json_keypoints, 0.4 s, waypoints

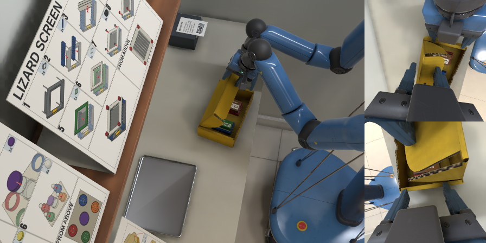R 486 -125 952, 7 50 -86, 99 -10 1, 76. L 515 -64 1063, 35 -5 -94, -93 12 -35, 40. Base. Camera 395 861 2506, 15 -44 -89, -96 -27 -3
{"right": {"points": [478.0, -184.4, 1055.5, 438.1, -119.5, 951.0, 533.6, -129.6, 952.5]}, "left": {"points": [473.4, -57.8, 1175.2, 487.5, -59.9, 1052.3, 543.5, -67.4, 1073.6]}, "base": [0.0, 0.0, 0.000]}

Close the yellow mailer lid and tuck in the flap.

{"right": {"points": [478.9, -181.1, 1043.4, 437.3, -118.4, 938.2, 533.1, -128.3, 938.5]}, "left": {"points": [434.3, -52.6, 1128.0, 453.8, -55.3, 1005.8, 508.8, -62.7, 1029.7]}}
